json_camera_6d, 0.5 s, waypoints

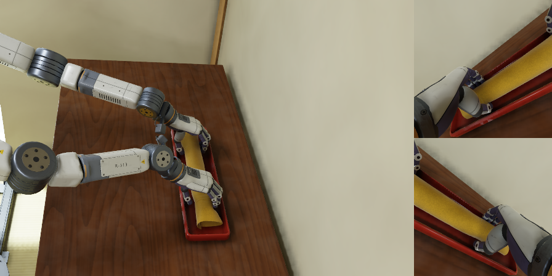R -17 175 1486, 7 77 64, 99 -15 6, 51, tips 15 15 124, 21 81 126, 4 81 125, -13 82 122, -28 82 110. L -47 38 1654, 8 77 64, -99 15 -6, 51, tips 15 -14 124, 21 -80 125, 4 -80 125, -12 -79 122, -28 -81 110. Base. Camera 1080, 13 -78 -61
{"right": {"position": [-0.017, 0.175, 1.486], "rotation": [-0.139, -0.627, 0.766, 0.987, -0.146, 0.060], "gripper": 0.051, "thumb": [0.015, 0.015, 0.124], "index": [0.021, 0.081, 0.126], "middle": [0.004, 0.081, 0.125], "ring": [-0.013, 0.082, 0.122], "little": [-0.028, 0.082, 0.110]}, "left": {"position": [-0.047, 0.038, 1.654], "rotation": [0.140, 0.626, -0.767, -0.987, 0.150, -0.058], "gripper": 0.051, "thumb": [0.015, -0.014, 0.124], "index": [0.021, -0.080, 0.125], "middle": [0.004, -0.080, 0.125], "ring": [-0.012, -0.079, 0.122], "little": [-0.028, -0.081, 0.110]}, "base": [0.000, 0.000, 0.000]}

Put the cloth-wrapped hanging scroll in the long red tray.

{"right": {"position": [-0.021, 0.130, 1.447], "rotation": [-0.138, -0.628, 0.766, 0.988, -0.146, 0.059], "gripper": 0.058, "thumb": [0.015, 0.011, 0.124], "index": [0.021, 0.083, 0.125], "middle": [0.004, 0.083, 0.125], "ring": [-0.013, 0.084, 0.122], "little": [-0.028, 0.086, 0.109]}, "left": {"position": [-0.051, -0.009, 1.615], "rotation": [0.142, 0.625, -0.767, -0.987, 0.152, -0.059], "gripper": 0.059, "thumb": [0.015, -0.010, 0.124], "index": [0.021, -0.083, 0.125], "middle": [0.004, -0.084, 0.125], "ring": [-0.013, -0.084, 0.121], "little": [-0.028, -0.085, 0.110]}, "base": [0.000, 0.000, 0.000]}
